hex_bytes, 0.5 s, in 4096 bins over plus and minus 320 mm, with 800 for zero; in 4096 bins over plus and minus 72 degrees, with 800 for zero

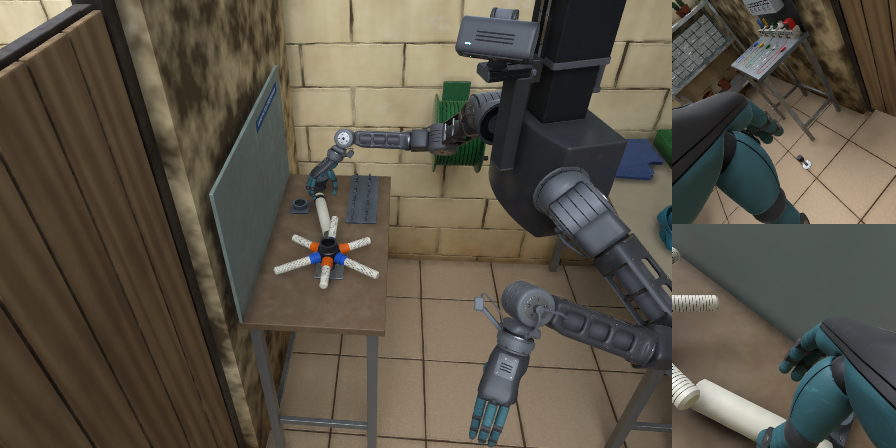R -91 1124 1589, 7 97 -23, -98 2 -22, 62, tips 15 8 124, 21 86 126, 4 85 125, -13 86 122. L 243 891 542, -5 100 -1, 45 3 89, 96, tips 15 12 123, 21 -106 124, 4 -106 125, -13 -107 122. Base. Camera 2054, -3 62 78, 100 4 0

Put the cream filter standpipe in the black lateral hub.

77D8108DD7D981E84E58F800800800800800800800800800800800800800800800800800800000800800800800800800800800800800800800800800800
